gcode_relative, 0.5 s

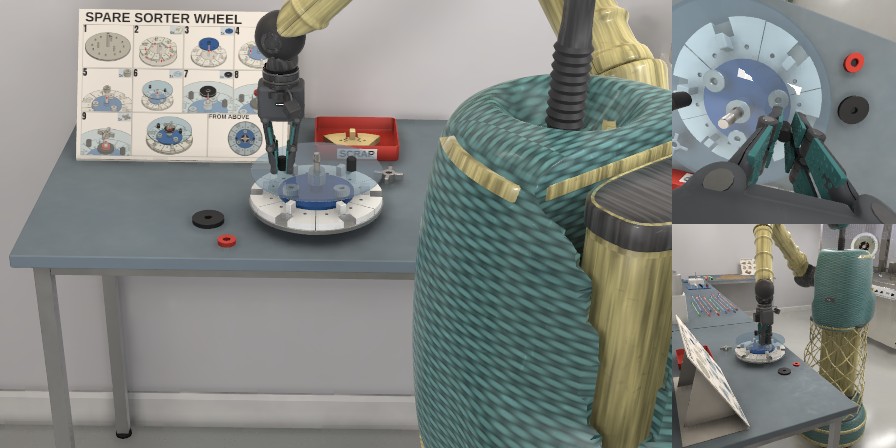R 770 -109 108, -1 -1 -100, 60 80 -1, 14. Base. Camera -723 932 958, 69 -54 -47, -61 -79 2

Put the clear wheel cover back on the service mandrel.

G91 G1 X-0.1 Y0.0 Z-1.6 A0.1 B-0.2 C0.1 S33.9
